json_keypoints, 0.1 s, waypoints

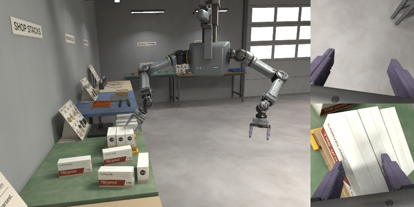R 608 -480 160, 51 -46 -73, 14 -79 60, 65. L 491 368 110, 60 -12 -79, -20 -98 0, 94. Base. Camera 2085 186 688, -93 -30 -22, -30 95 -4
{"right": {"points": [547.0, -425.2, 246.7, 602.6, -446.4, 134.1, 614.2, -514.0, 184.9]}, "left": {"points": [418.3, 382.0, 204.2, 479.6, 311.7, 109.6, 501.9, 423.5, 109.6]}, "base": [0.0, 0.0, 0.000]}

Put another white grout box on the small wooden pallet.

{"right": {"points": [533.6, -434.1, 271.0, 589.3, -454.7, 158.4, 601.0, -522.5, 208.9]}, "left": {"points": [418.0, 381.7, 204.3, 479.8, 310.8, 110.4, 501.5, 422.7, 109.4]}, "base": [0.2, 0.0, 0.000]}
